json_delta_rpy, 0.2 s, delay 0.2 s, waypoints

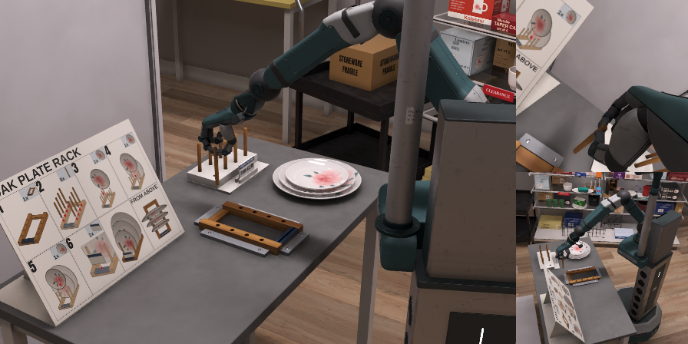R 277 596 149, -5 9 -99, 47 88 6, 0, tips 18 34 107, 19 54 108, 6 43 67. Base. Camera -1357 308 939, 89 10 -45, 11 -99 0

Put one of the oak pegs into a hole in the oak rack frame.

{"arm": {"position": {"x": -101.2, "y": -15.9, "z": -4.5}, "rotation": {"roll": -0.4, "pitch": 0.4, "yaw": 5.0}, "thumb": {"thumb_x": 0.6, "thumb_y": 5.0, "thumb_z": -2.1}, "index": {"index_x": 1.1, "index_y": -5.8, "index_z": -3.5}, "middle": {"middle_x": 0.0, "middle_y": 0.0, "middle_z": -3.5}}}
